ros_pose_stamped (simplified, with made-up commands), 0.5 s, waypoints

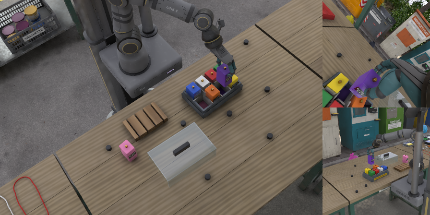R 441 197 200, 1 0 -100, 100 3 1, 45, tips 13 10 104, 20 67 105, 6 67 105. Base. Camera 1025 -375 1285, -47 23 -85, 57 81 -10
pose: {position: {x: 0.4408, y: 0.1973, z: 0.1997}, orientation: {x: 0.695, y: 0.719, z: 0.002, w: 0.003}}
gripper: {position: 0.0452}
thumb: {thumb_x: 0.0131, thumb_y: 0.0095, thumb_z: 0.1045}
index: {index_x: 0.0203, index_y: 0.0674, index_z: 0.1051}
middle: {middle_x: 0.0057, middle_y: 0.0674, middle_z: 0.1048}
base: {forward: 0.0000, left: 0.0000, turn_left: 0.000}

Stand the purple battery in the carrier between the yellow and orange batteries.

pose: {position: {x: 0.4252, y: 0.2019, z: 0.1644}, orientation: {x: 0.690, y: 0.724, z: 0.001, w: 0.001}}
gripper: {position: 0.0308}
thumb: {thumb_x: 0.0140, thumb_y: 0.0238, thumb_z: 0.1026}
index: {index_x: 0.0198, index_y: 0.0601, index_z: 0.1043}
middle: {middle_x: 0.0054, middle_y: 0.0602, middle_z: 0.1032}
base: {forward: 0.0000, left: 0.0001, turn_left: 0.000}
